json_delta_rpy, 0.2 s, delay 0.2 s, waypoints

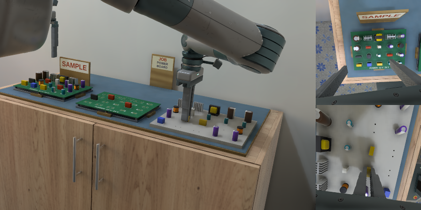R 553 -358 40, -1 0 -100, -99 10 1, 10. L 617 283 169, 0 0 -100, 0 -100 0, 128. Base. Camera -573 -622 446, 90 30 -31, 33 -94 8

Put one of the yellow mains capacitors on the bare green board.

{"right": {"position": {"x": -1.0, "y": 18.3, "z": 45.5}, "grip": 0.07}, "left": {"position": {"x": 0.1, "y": 0.7, "z": -0.3}, "rotation": {"roll": 0.0, "pitch": -0.1, "yaw": 0.0}}, "base": {"forward": -0.3, "left": -0.4, "turn_left": 0.0}}
